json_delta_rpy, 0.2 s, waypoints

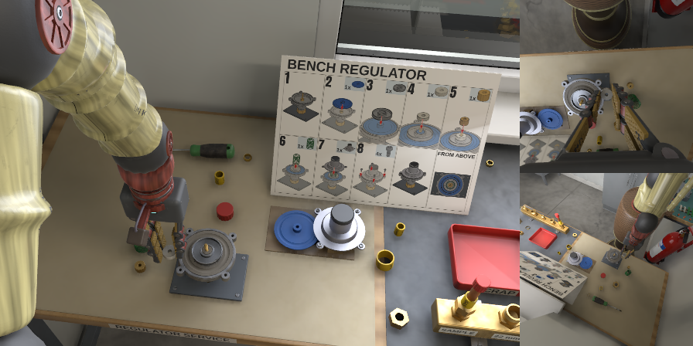R 424 7 131, 0 -1 -100, 6 100 -1, 23. Camera -37 -179 950, 61 4 -79, 7 -100 1

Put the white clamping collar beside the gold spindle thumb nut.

{"arm": {"position": {"x": -16.4, "y": 47.4, "z": -26.8}, "rotation": {"roll": 0.6, "pitch": -0.1, "yaw": 0.1}, "grip": 0.13}}
